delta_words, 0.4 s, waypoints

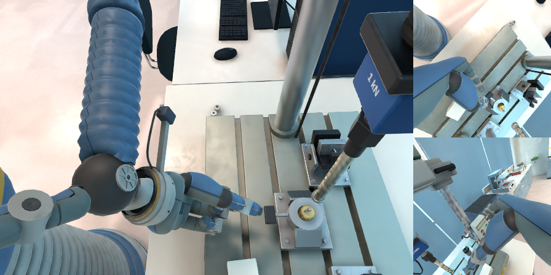R -100 213 -6, 77 58 26, 35 -5 -94, 154, tips 26 -17 196, 37 167 199, 7 168 200, -22 168 194. L 43 574 196, 89 44 -9, 39 -86 -33, 8, tips 26 -50 198, 29 -99 200, 11 -70 120, -18 -65 107. Camera 768, -5 84 54, 100 6 0

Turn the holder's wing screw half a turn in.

R right 0 tipaway 0 L right 2 down 30 near 3 tipnear 15 ccw 13 tipleft 2 close 1t500500500i500500500m499500500r500501500
